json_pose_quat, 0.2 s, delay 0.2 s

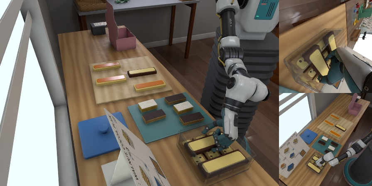R 647 -314 60, 1 -66 -75, 85 40 -34, 36, tips 15 12 125, 15 81 126, 7 43 74, -10 40 66, -21 39 60. Base. Camera 1152 -527 647, -79 -8 -60, -9 100 -1
{"arm": {"position": [0.647, -0.314, 0.060], "rotation": [0.174, 0.455, 0.818, -0.305], "gripper": 0.036, "thumb": [0.015, 0.012, 0.125], "index": [0.015, 0.081, 0.126], "middle": [0.007, 0.043, 0.074], "ring": [-0.010, 0.040, 0.066], "little": [-0.021, 0.039, 0.060]}, "base": [0.000, 0.000, 0.000]}

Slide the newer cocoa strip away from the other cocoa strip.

{"arm": {"position": [0.638, -0.319, 0.059], "gripper": 0.022, "thumb": [0.015, 0.022, 0.125], "index": [0.015, 0.069, 0.125], "middle": [0.007, 0.043, 0.072], "ring": [-0.010, 0.041, 0.064], "little": [-0.021, 0.039, 0.058]}}
